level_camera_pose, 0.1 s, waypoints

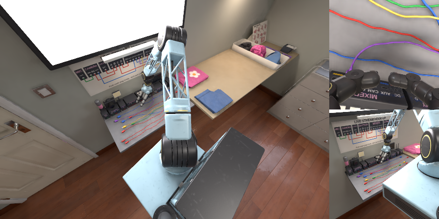R -164 915 806, -8 100 -4, -64 -8 -77, 12, tips 0 -19 157, 30 124 158, 0 17 160, -30 125 157. Base. Camera 994, 0 81 59, 100 0 0
R459729452492600496436492423012t500500500i500500500m500500500r500500500 B500500500

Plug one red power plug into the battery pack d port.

R448726439495600492475491404013i500501499m500501500
